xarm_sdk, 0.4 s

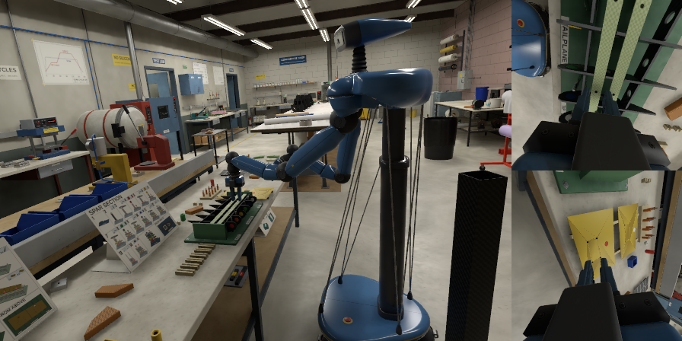R 563 -240 906, 64 6 -77, 76 7 64, 16. L 660 88 885, 0 0 -100, 100 9 0, 26. Base. Camera -33 1493 1434, 36 -90 -25, -93 -35 -9
right.set_servo_cartesian([563.0, -239.7, 906.3, 140.0, 0.0, 95.0])
right.set_gripper_position(146)
left.set_servo_cartesian([659.9, 88.5, 885.3, 179.7, 0.0, 95.0])
left.set_gripper_position(236)
base.move(0.0, 0.0, 0.0)

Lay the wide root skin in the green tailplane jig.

right.set_servo_cartesian([562.9, -239.4, 906.1, 140.0, 0.0, 95.0])
left.set_servo_cartesian([656.5, 96.7, 922.7, 177.4, -2.5, 84.6])
